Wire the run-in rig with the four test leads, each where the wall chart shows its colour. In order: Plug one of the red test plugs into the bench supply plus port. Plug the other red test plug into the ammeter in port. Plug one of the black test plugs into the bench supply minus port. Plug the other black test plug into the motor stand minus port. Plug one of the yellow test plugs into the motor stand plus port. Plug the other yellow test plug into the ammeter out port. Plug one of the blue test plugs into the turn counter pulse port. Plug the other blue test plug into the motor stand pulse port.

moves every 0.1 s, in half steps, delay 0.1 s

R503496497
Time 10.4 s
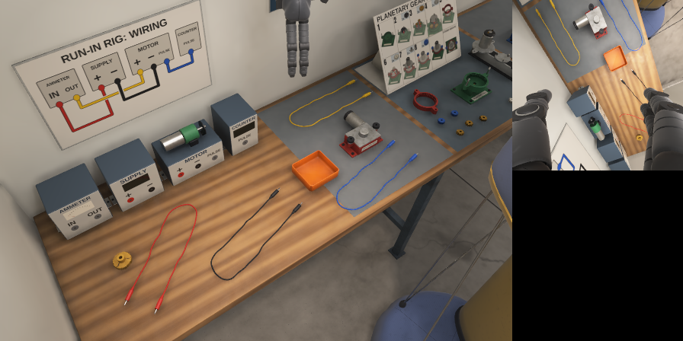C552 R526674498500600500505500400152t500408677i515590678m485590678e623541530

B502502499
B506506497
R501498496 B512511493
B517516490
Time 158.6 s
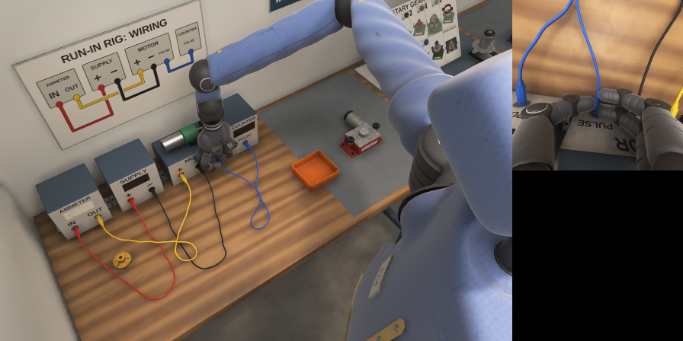C552 R467774481500600501421500439003t500486659i515511661m485511661e564642496

R504494493500500500500t500512492i500490494m500489494
Rt500503499i500497499m500497499
R506494492t500499500i500501500m500501500
Rt500497500i500503500m500503500
R504494493t500496500i500504500m500504500
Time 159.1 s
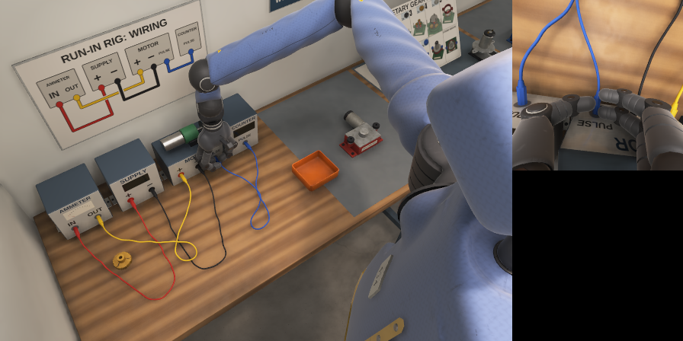C552 R467774480500600500421500438004t500485659i515511661m485512661e565642496

R503488494t500495500i500507500m500506500
R506470492t500495499i500507499m500507499
R511450483t500499499i500503499m500503499
R523428463t500495500i500506500m500506500
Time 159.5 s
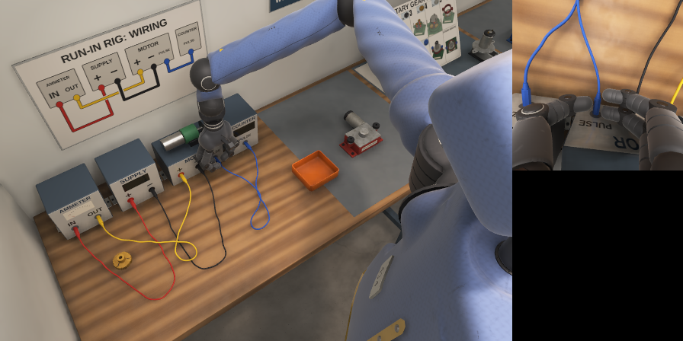C552 R468771479500600501421500439015t500480659i515517661m485518661e566641496

R534414447t500497500i500503500m500503500
R543408432t500491500i500510500m500509500e538472505
R549412427499500499500t500498500i500503500m500502500e534474503
R547418425t500491502i500509500m500509500e533478502
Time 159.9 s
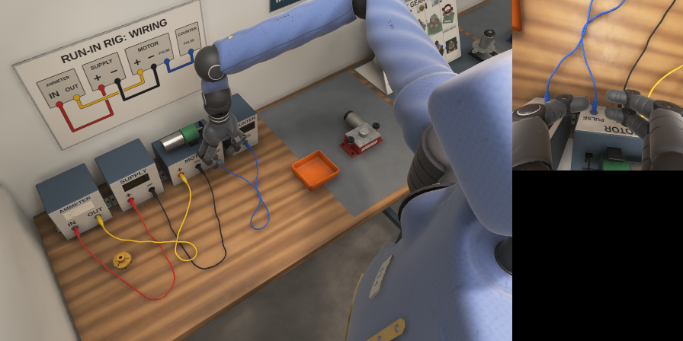C552 R475754469499600501421500439026t500475658i515523660m485523661e574636497

R543426432t500498500i500502500m500502500
R533444448t500491501i500509501m500509501e516482502
R523460463e507476499
R513478479
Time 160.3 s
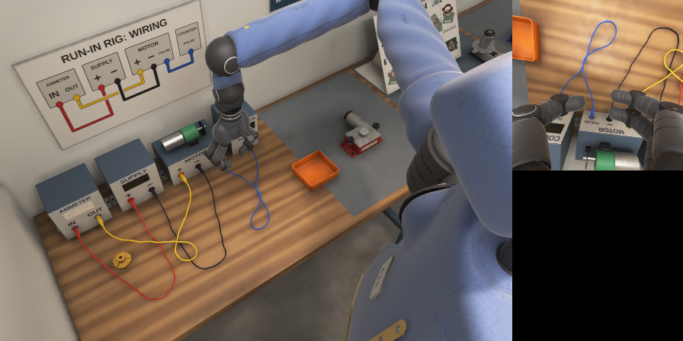C552 R484739456499600501421500439039t500469659i515530661m485530661e580632498

hold
hold
hold
R494512508t500501499
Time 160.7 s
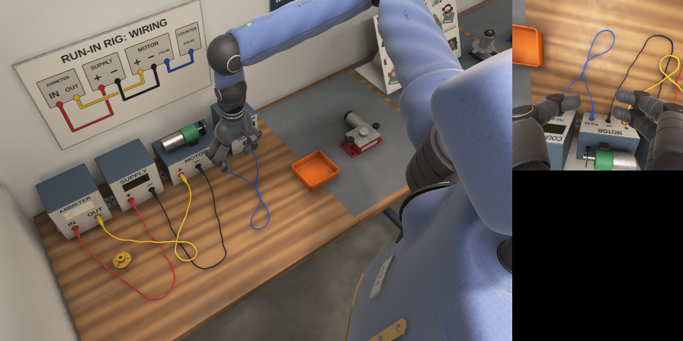C552 R485736453500600500421500439049t500463660i515535661m485535661e580630497

R484528521t500503498i500497499m500498499
R476542532501502501500t500503499m500497499
R471550542t500504500i500495499m500496499
R471556545503500503500t500503500i500495499m500496499
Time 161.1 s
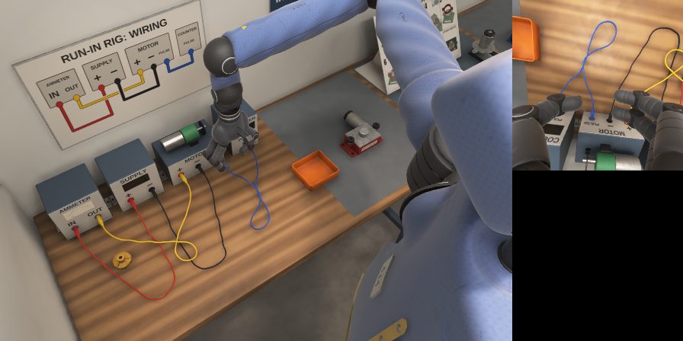C552 R482742458500600500421500439046t500465659i515534661m485534661e578631497

R473556544503500503500t500506500i500495500m500494500
R473554544t500506500i500495500m500495500e480510500
R473554544503502503500i500495500m500495500
R471554542i500495500m500495500
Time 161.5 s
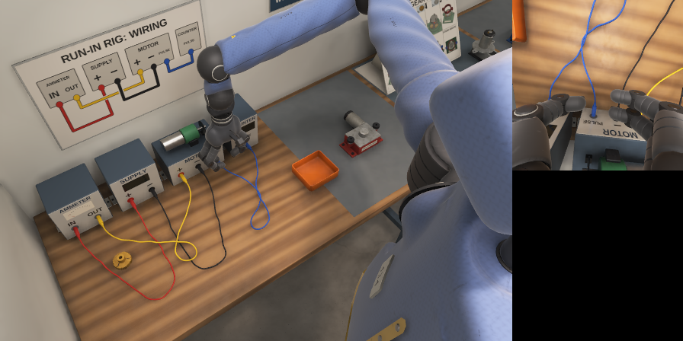C552 R475756469500600501421500439034t500472659i515528660m485528660e573634497

R474554539503500503500t500502500i500495500m500495500
R480544531t500502500i500496500m500495500
R487532521t500503500i500497500
R493514510t500504500
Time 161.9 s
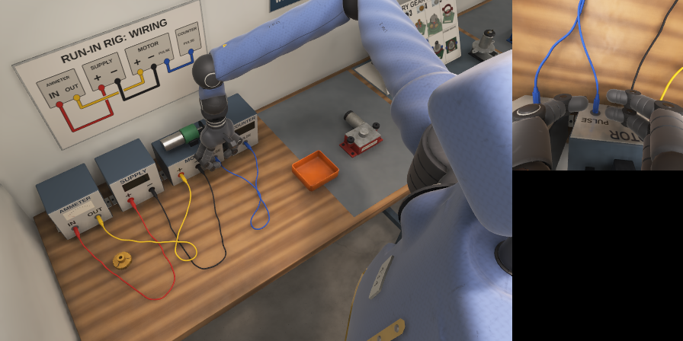C552 R470768478499600502420500440025t500474659i515522660m485522660e567638497

Rt500503498i500497499m500497499
Rt500502500i500499500m500499500
Rm500501500
Ri500501500m500501500
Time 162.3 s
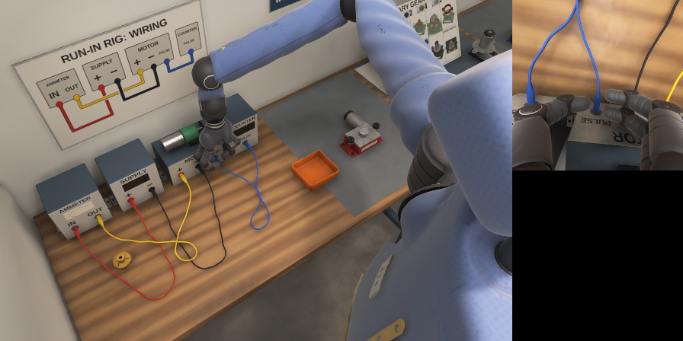C552 R469770479498600502420500440019t500478658i515519660m485519660e567639497

hold
hold
R503512497
R503524497501500501500
R501524499
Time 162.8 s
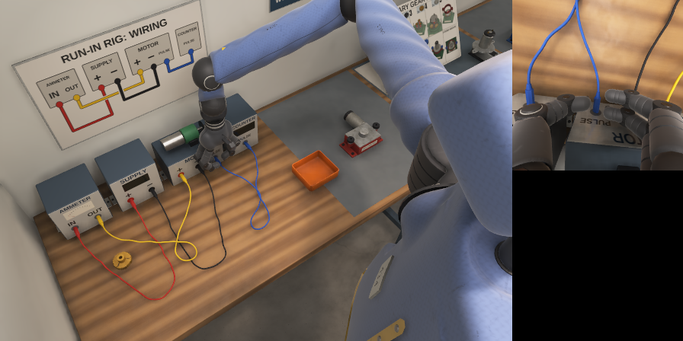C552 R469771479498600502420500440019t500478659i515520660m485520660e567639497

R501516499
hold
R500498497
Rt500505499i500496500m500496500
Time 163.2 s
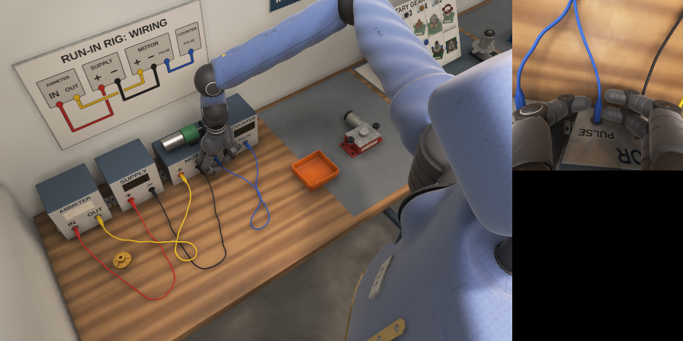C552 R469776479498600503420500440019t500478659i515520660m485520660e566641496

Rm500495500
Rt500505499i500495500m500495500
Rt500503500i500495500m500495500
Rt500503500i500495500m500499500
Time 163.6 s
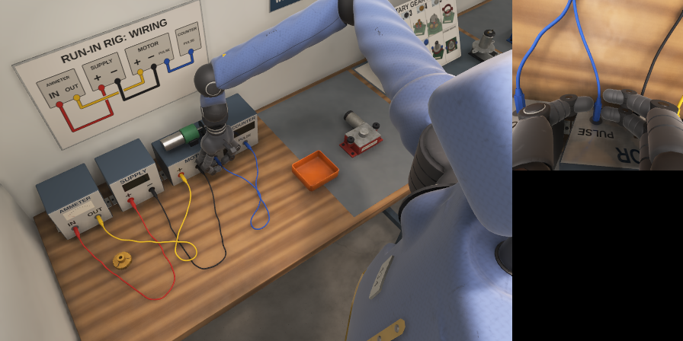C552 R469775479498600503420500440011t500483658i515517660m485516660e566641496

Rt500499500i500495500m500501500
Rt500498500i500495500
Ri500495500
Rt500506497i500496497m500495497
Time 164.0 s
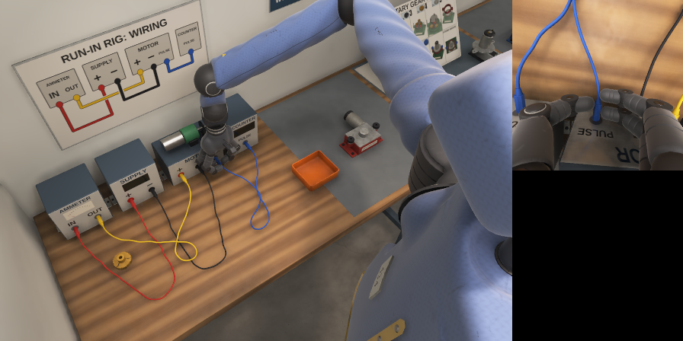C552 R469775479498600503420500440008t500483658i515512660m485516660e566641496

Rt500512494i500492495m500490495
Rt500517490i500487492m500485493
Rt500513493i500490494m500489495
Rt500511494i500491495m500490496
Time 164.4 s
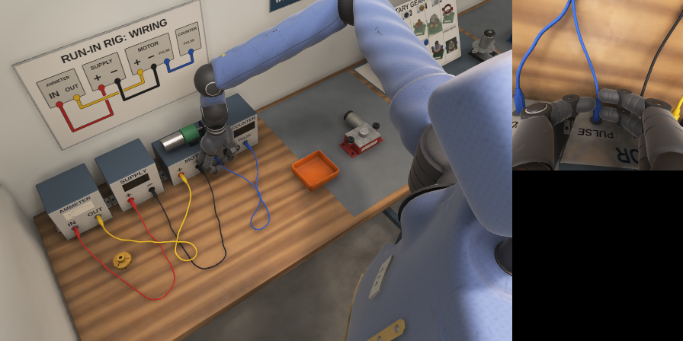C552 R469775479498600503420500440003t500486657i515510659m485514659e566641496

Rt500512493i500490494m500489495
hold
Ri500489494
Rt500513493
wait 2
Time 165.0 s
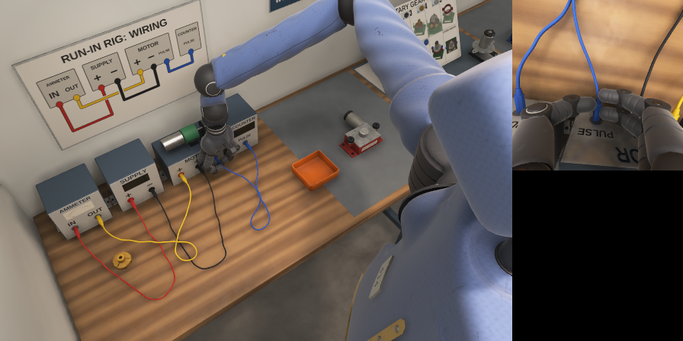C552 R469775479497600503420500440003t500487657i515510660m485514659e566641496

R501496499499502499500
R501494499497504497500
R500494500497504497500t500513492i500488493m500487494
R497494503t500515491i500487493m500485493
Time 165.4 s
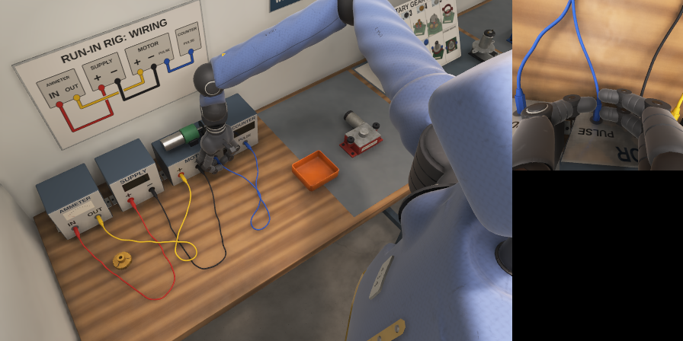C552 R469775479498600502420500441003t500487658i515510660m485514660e565641496

R496496507t500516490i500486492m500485492
R496496510
R493496513
R490496515e487496498
